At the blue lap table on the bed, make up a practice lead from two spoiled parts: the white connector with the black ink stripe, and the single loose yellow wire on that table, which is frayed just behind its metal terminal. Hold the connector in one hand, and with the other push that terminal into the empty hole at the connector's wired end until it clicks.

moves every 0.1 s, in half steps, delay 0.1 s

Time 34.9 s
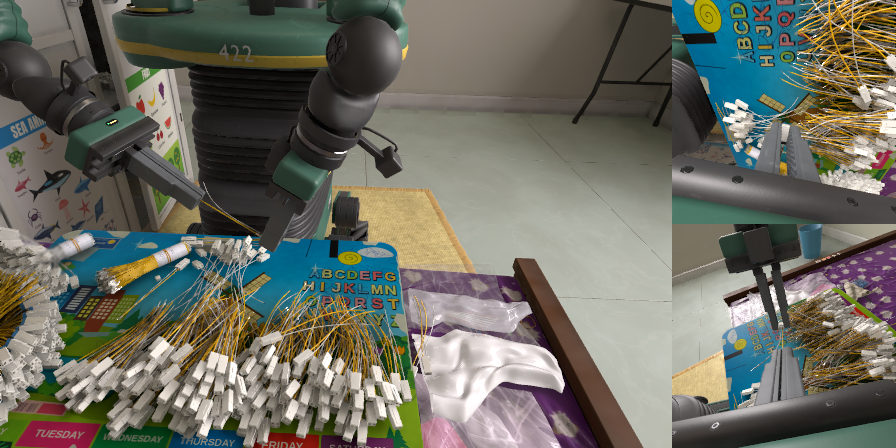C534 R457574370581554478473501404000e380468416 L481585364460591512471500404010e513459399

R510506498
R510506498
R513506499
R514508498
R514508498
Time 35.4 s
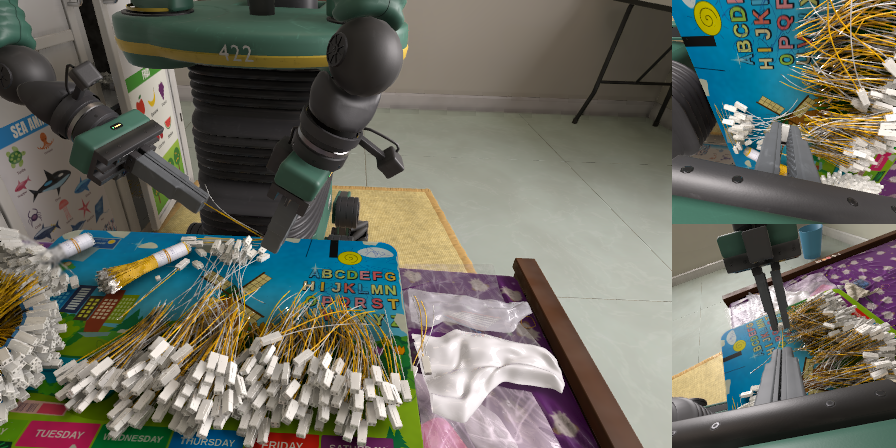C534 R459575370581554477473501404000e380470415 L482586364460591512472500404010e513459399

R516508497
R514508498
R515508500
R515506500
R513506499
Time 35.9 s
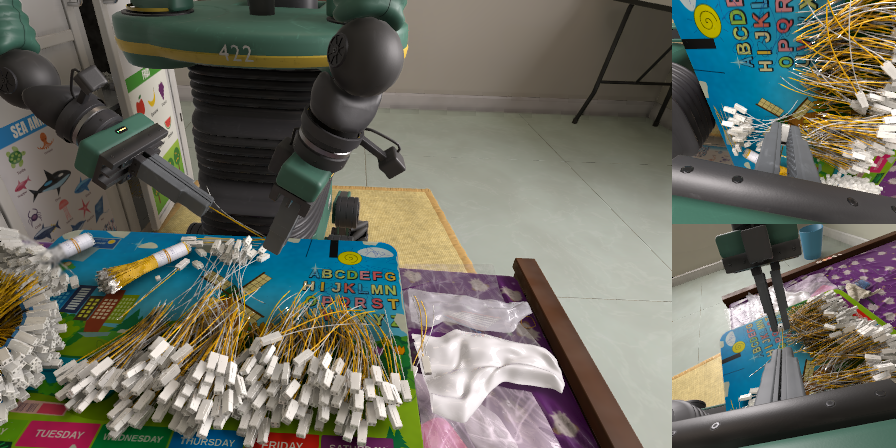C534 R460576369581554478473501404000e380471414 L483586363461591511472500404010e513459399

hold
hold
R513508500500500500500
R515510500499500498500
R517510499499500498500
R519508498499500498500
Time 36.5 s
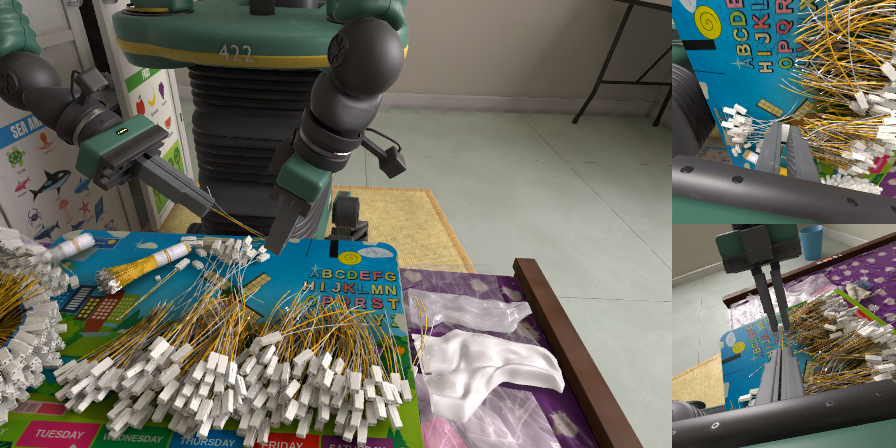C534 R461576369582553478473501404000e380472414 L483586363461592511472500404010e513459399

hold
hold
R515506500
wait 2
R517508499
R520508500500498500500
R522510499
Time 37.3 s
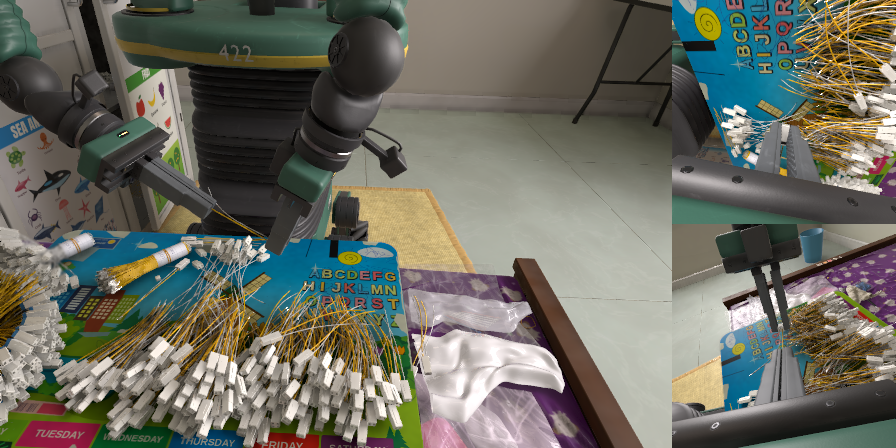C534 R461576369582552477473501404000e380473413 L483586363462592511472500404010e513459399

R523510498
R522508499500500500500
hold
hold
R532512498
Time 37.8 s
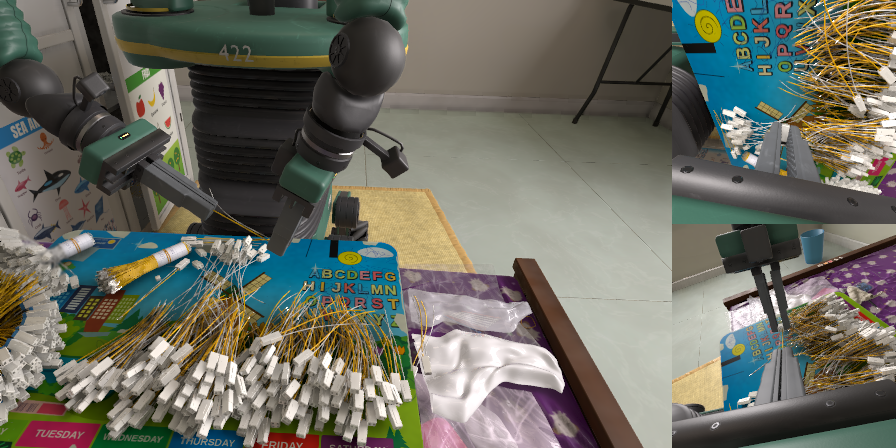C534 R461577369583551477473501404000e380474413 L484586363462592511472500404010e513459399

R542516496500498500500
R540516497501498497500
R535514499
hold
hold
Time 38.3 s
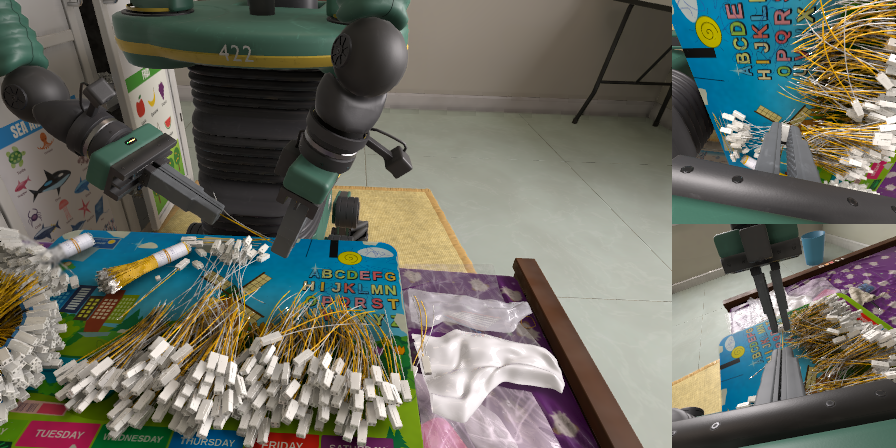C534 R464578368583550478473501404000e380476412 L485587362464593510473500404010e512459399

R523506503501498502500
R513500505502498504500
R505496506500500504500
R501494506500500504500
R496494506502498504500
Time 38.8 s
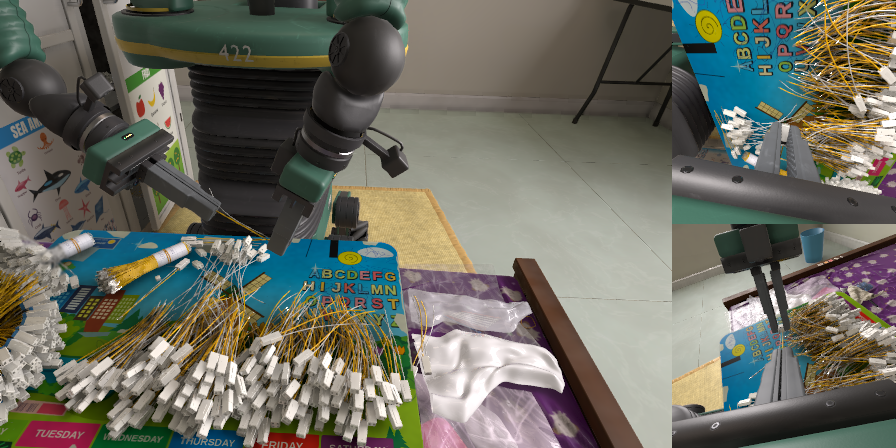C534 R462577369582552478473501404000e380473413 L484586363462592511472500404010e512459399

R494494505
R495496504500500500500
R495496504500500500500
hold
hold
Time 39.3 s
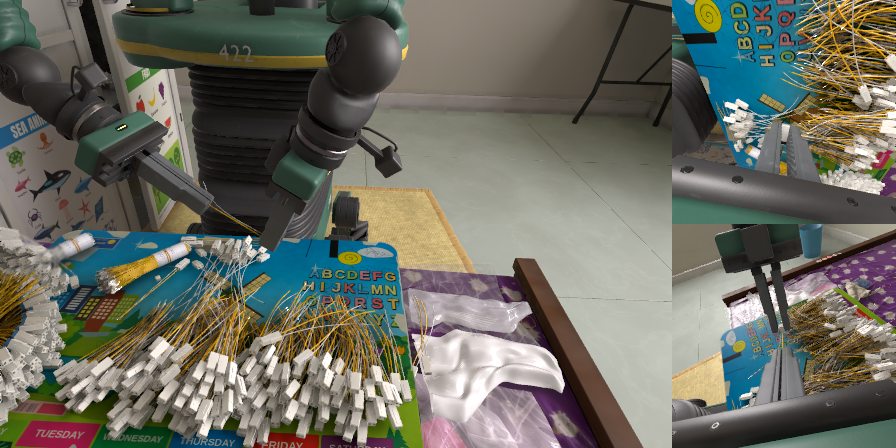C534 R460575370581555478473501404000e381470414 L481585364459591512471500404010e513459399

R499500503
hold
R499500503499500498510
R501500502499500498507
R501502502
R503502501
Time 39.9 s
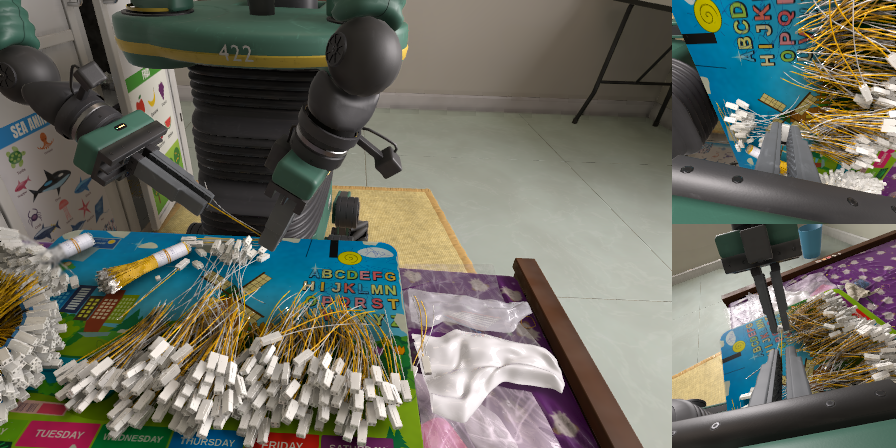C534 R460575370581554477473501404005e380470415 L481585364459591512471500404010e513459399

R497500499
R480492505
R461480511 L503502501
R442460513 L519510498
R433446511 L537518494500502500500
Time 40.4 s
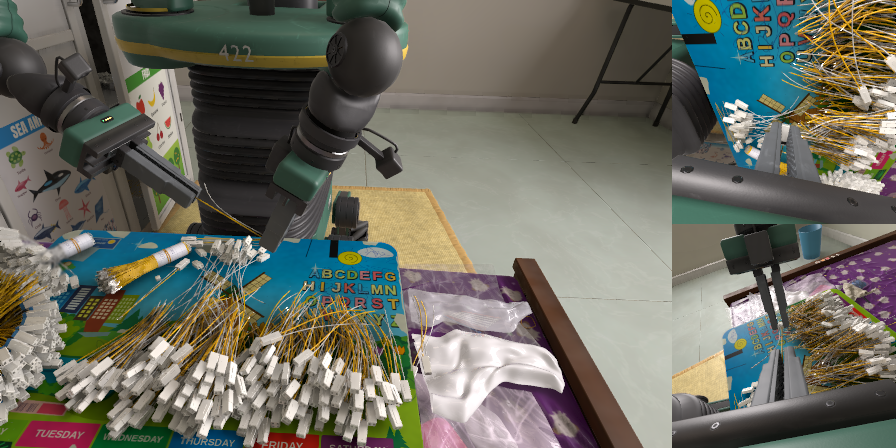C534 R456573370581554477473501404005e379467417 L481585364459591512471500404010e513459399

R443448506 L539518498495512498500
R463458502500498500540 L531516501491526495500
R482476499500498500540 L528512503490534492500
R495494498500500500540 L528512504490534492500
R500502500500500500532 L529514506490534492500
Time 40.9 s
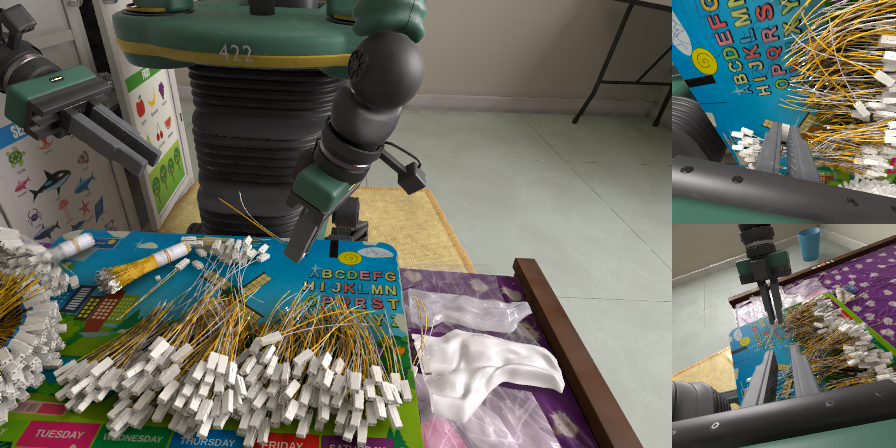C534 R443561372581555478473500404026e380456425 L491589363465593514453496412010e516462397

L529514506490534492500
L529512506490536492500
L529512506490536492500
L528512504490534492500
L528512504490534492500
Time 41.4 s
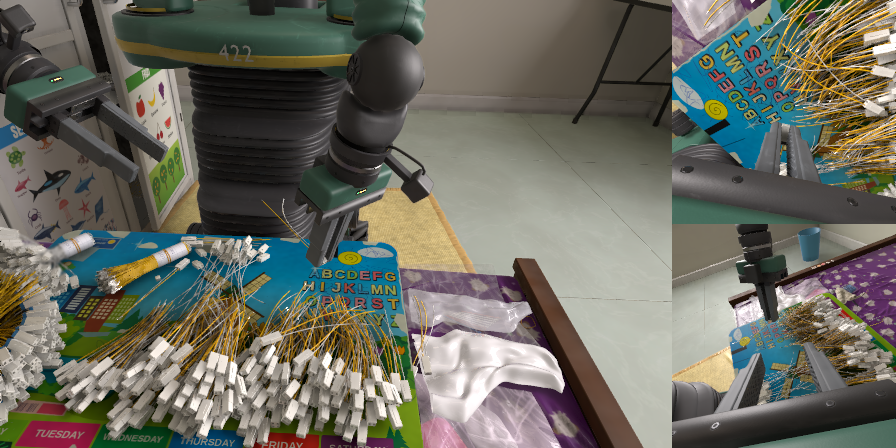C534 R443561372581555478473501404050e380456425 L498593364477596514427492432010e515462397

L528512504490534492500
L528512504490534492500
L528512504490534492500
L528512504490534492500
L528512503490534492500
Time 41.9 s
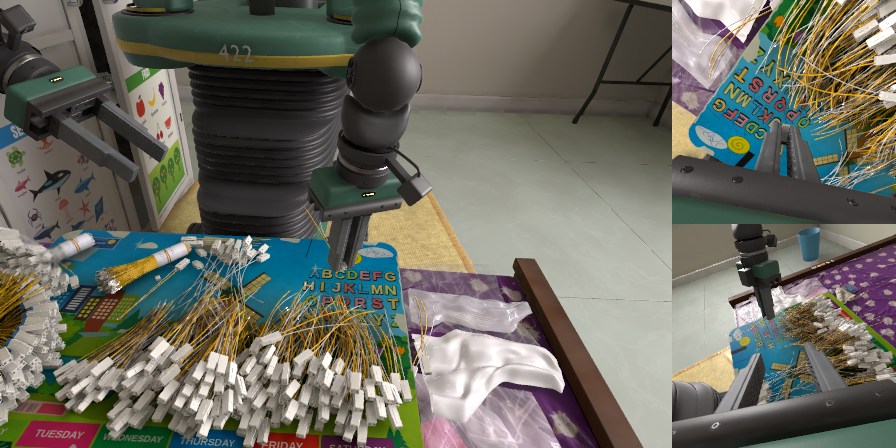C534 R443561372581555478473501404050e380456425 L506596365488599510409493459010e515461398

L528512503490534492500
L528512503490534492500
L526514503490534492500
L524518504490534493500
L521526502490530493500
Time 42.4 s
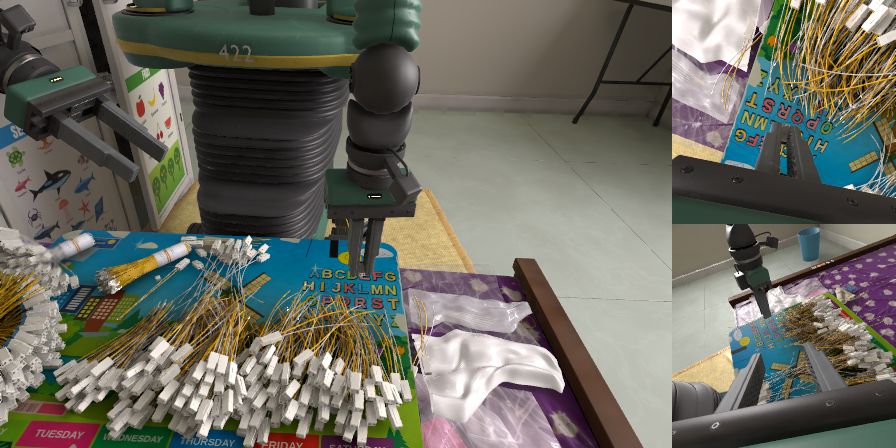C534 R443561372581555478473501404050e380456425 L513599366497600503400498491010e515461398

L516546501494518496500
L510562502
L504554500
L501534502
R501500502 L501516502
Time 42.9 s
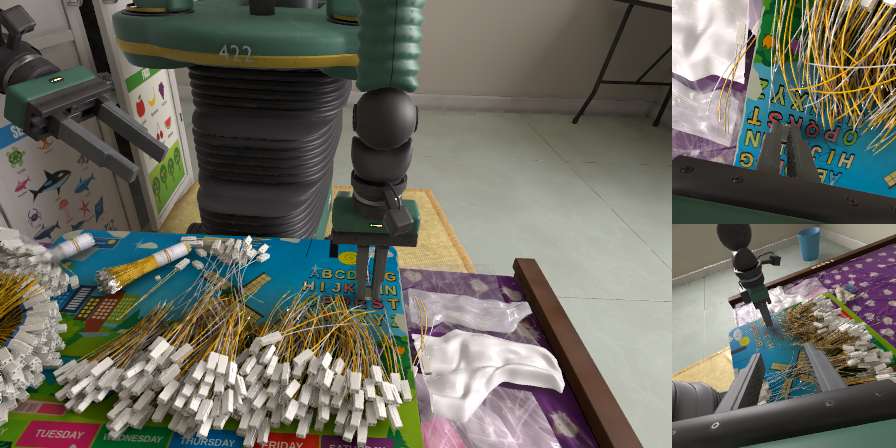C534 R443561372581555478473501404050e380456425 L516611366500600500400500502010e516469393

hold
hold
L499502503500500500511
hold
hold
hold
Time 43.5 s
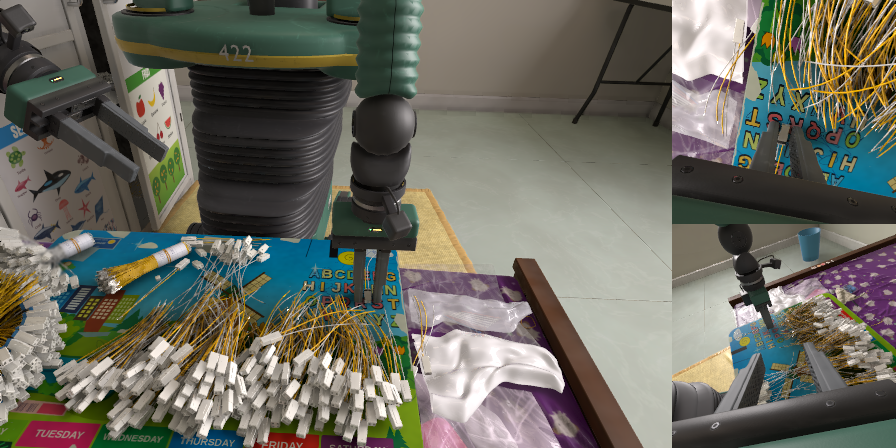C534 R443561372581555478473501404050e380456425 L516612366500600500400500502021e516471393

L500496500
L500478500
L500456500500500500530
L500428500
L501410502
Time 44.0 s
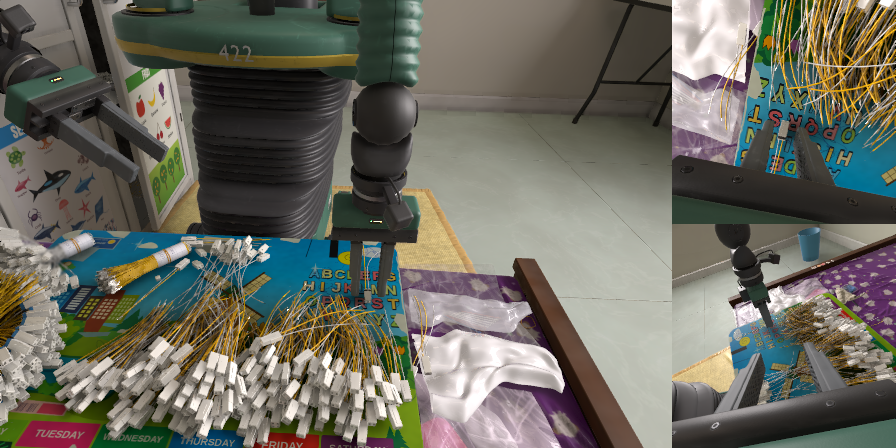C534 R443561372581555478473501404050e380456425 L516607366500600500400500502034e516467395

L501420502
L501442502
L501472502
L500492500
hold
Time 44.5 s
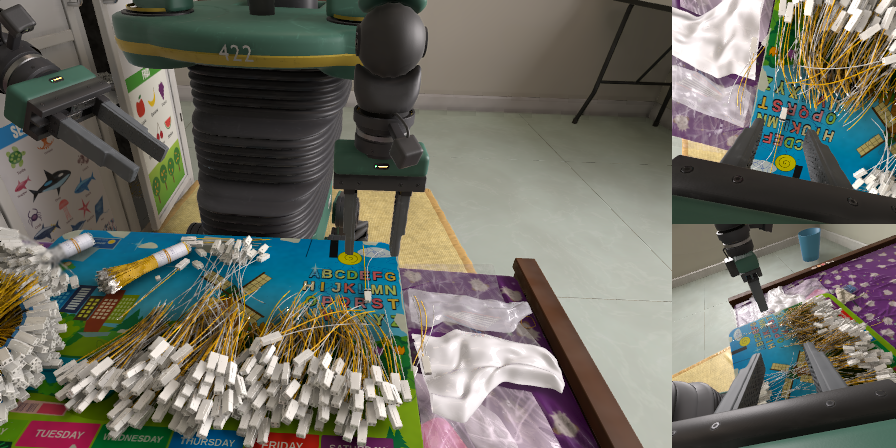C534 R443561372581554478473501404050e380456425 L516590366500600500400500502051e516453404

hold
hold
hold
hold
hold
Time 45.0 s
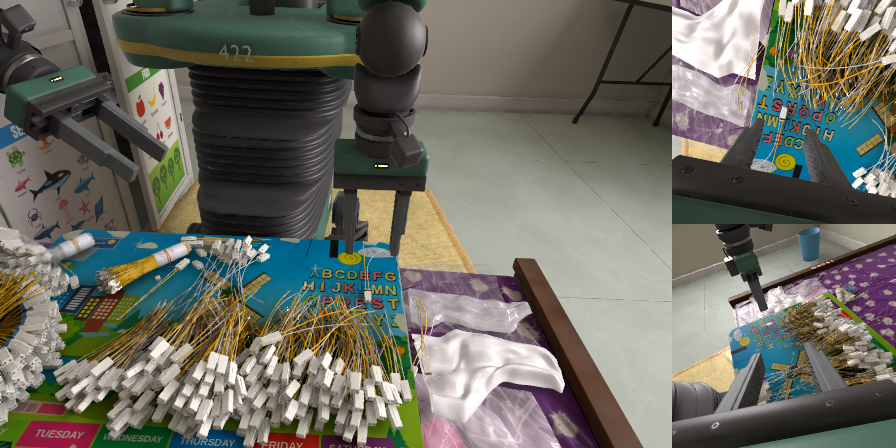C534 R443561372581555478473501404050e380456425 L516589366500600500400500502051e515453404

hold
hold
hold
hold
hold
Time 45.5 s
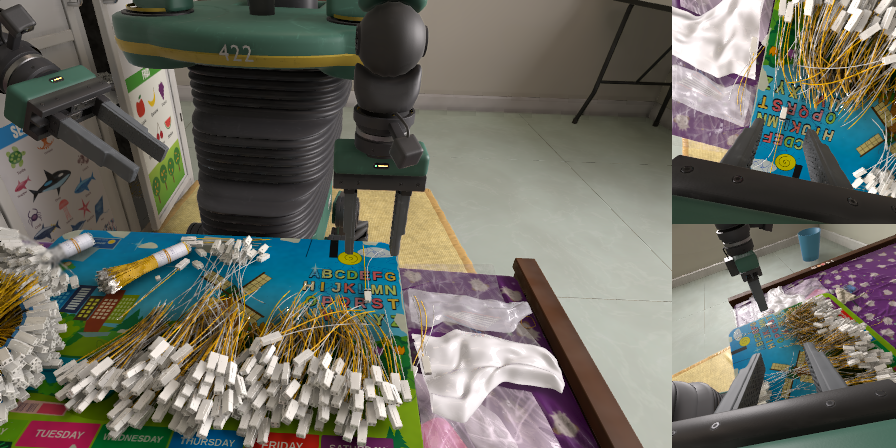C534 R443561372581555478473501404050e380456425 L516589366500600500400500502051e515453404

done
